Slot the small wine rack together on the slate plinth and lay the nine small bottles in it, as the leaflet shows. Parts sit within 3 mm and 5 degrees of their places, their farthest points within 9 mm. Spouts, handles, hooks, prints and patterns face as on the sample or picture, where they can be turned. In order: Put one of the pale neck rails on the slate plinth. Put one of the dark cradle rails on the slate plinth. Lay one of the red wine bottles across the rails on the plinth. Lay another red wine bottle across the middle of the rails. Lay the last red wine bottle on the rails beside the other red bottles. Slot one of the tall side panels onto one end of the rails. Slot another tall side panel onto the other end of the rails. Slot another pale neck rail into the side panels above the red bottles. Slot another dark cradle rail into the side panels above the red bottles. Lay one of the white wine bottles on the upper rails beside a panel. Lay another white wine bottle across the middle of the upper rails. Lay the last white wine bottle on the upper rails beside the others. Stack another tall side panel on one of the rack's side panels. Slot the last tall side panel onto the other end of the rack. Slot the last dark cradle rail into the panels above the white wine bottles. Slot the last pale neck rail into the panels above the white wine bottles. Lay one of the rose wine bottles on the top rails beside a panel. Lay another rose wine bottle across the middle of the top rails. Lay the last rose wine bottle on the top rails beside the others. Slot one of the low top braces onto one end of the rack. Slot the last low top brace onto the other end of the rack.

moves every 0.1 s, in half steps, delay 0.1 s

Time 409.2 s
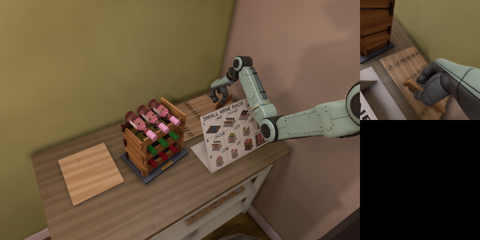C544 R559703498520597486423524559006t519542648i530568650m508567650r487551568e600665415

R438446440500472506500
R437446441500472506500
R437446441501472504500
R435446440503472506500
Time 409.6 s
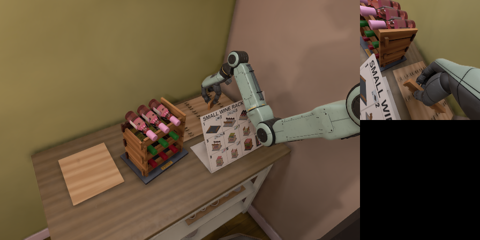C544 R545691485518598492411520541006t519542648i530568650m508567650r487551568e595666411

R435448437501472507500
R435450437500472506500
R434450438500472506500
R432452440501472507500
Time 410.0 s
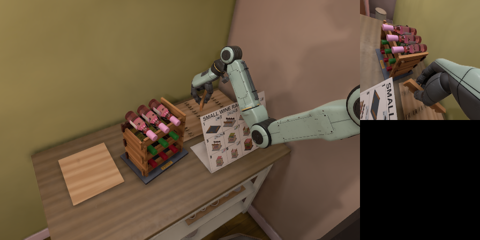C544 R531679471515599498403516521006t519542648i530568650m508567650r487551568e589666409

R431456438503472506500
R428462438501472504500
R427468437501470504500
R424476437503470506500
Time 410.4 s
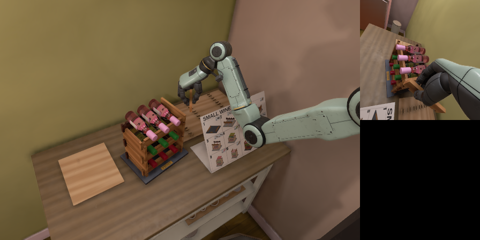C544 R515670458512599503401512499006t519542648i530568650m508567650r487551568e581663408

R424482437503472506500
R423484438503472506500
R421486436503470506500t501523492r500501499
R424490437503470506500
